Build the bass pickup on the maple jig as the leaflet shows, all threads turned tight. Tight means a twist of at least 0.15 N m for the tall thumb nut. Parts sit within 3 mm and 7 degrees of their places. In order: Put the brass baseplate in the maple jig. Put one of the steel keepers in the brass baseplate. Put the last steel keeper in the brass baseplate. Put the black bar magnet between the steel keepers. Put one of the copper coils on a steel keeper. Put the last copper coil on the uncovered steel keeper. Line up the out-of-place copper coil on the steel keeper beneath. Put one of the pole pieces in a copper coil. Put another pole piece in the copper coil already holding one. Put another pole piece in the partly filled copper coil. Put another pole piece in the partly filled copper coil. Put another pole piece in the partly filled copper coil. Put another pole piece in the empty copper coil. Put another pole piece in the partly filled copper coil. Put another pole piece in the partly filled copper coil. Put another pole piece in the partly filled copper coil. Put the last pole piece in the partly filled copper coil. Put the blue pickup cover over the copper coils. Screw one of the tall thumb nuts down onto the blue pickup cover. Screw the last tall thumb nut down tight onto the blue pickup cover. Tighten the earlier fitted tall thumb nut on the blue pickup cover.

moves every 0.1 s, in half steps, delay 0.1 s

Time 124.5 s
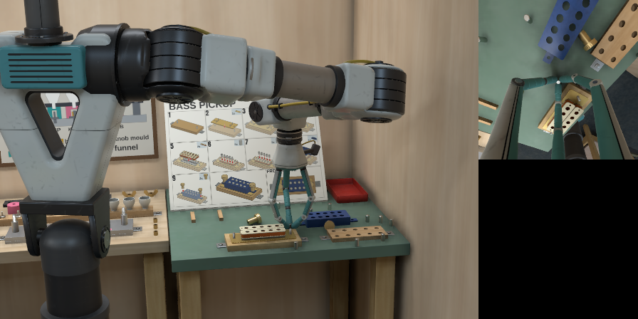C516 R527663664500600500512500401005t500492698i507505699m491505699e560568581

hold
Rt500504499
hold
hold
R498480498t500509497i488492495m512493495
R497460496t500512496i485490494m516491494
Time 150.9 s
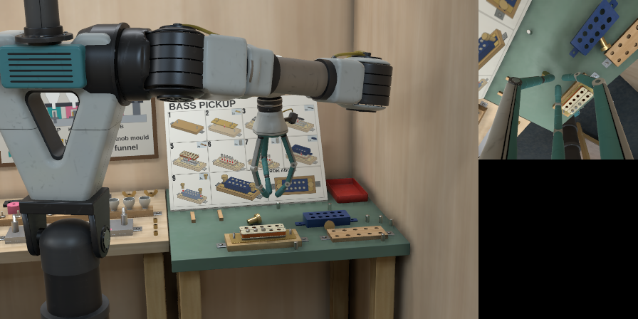C516 R517646679500600499520499402017t500485700i513508700m487507699e552567598

R521510620502536500500
R518520605502530498500
R513534579502524498500
R508544555502516498500
R504548530
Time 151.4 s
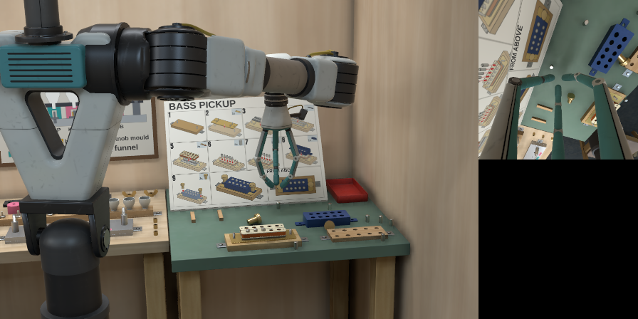C516 R521650702500600499498499400017t500485700i513508700m487507699e539569613

R500544512
R498530502
hold
R498504498502500500500
hold
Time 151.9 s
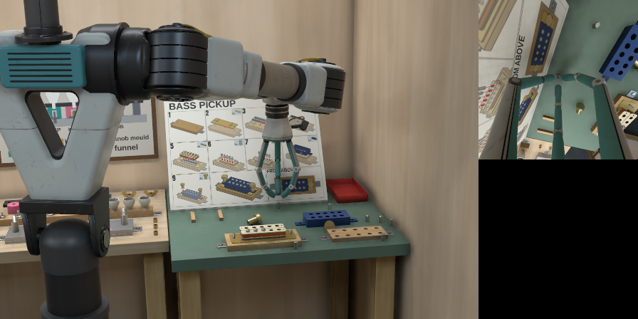C516 R522657705500600499495499400017t500485700i513508700m487507699e537571615

hold
hold
hold
R498510498500502500500
R500524498
R498530498
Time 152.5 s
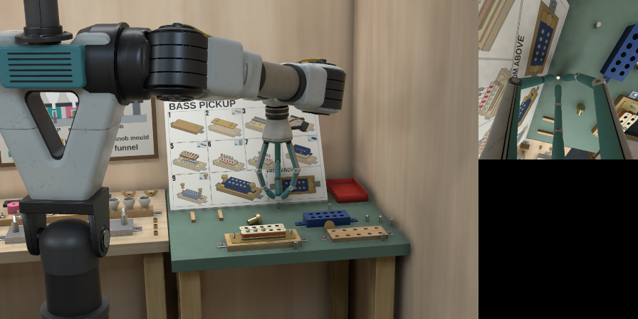C516 R522659705500600500494500400017t500485700i513508700m487507699e537572615

R498528500
R498516498
R498508498
hold
hold
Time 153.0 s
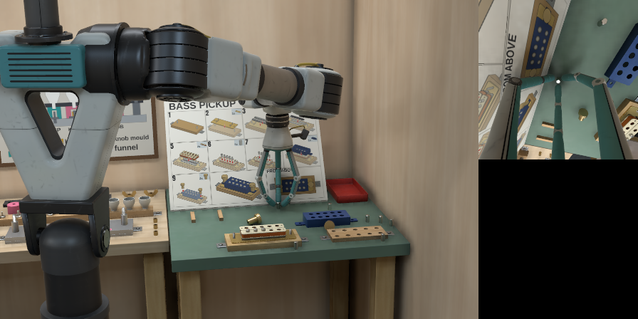C516 R522663705500600500494500400017t500485700i513508700m487507699e536574615

hold
Rt500504500i497498500m501500501
Rt500506500i495497500m503498501
hold
Rt500502499i499499499m502499499
Rt500506497i493496497m507496497
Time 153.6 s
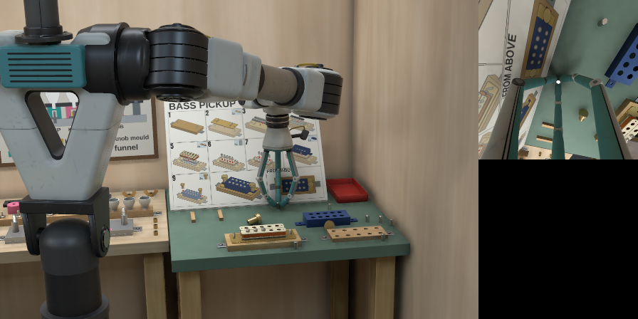C516 R522663705500600500494500400008t500490700i509505700m490506700e536574615

Rt500506498
Ri494497499m505497499
Ri494496498m506497498
hold
hold
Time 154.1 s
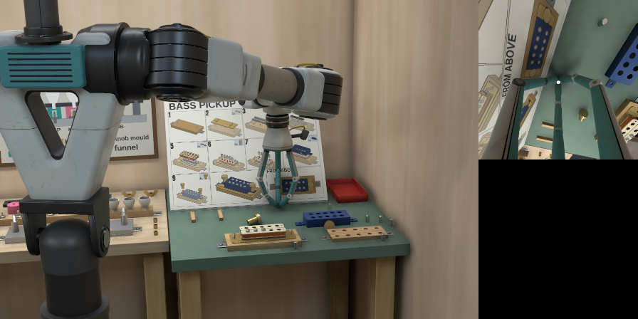C516 R522663705500600500494500400006t500492699i508505699m491505699e536574615

R498476498t500509497i489493496m511494496
R497454494t500511496i487492494m513493494
R494424481502496500500i486492494m513492494
R492410459500490500500i486491494m514492494
R490418427500480500500t500511496e561464446
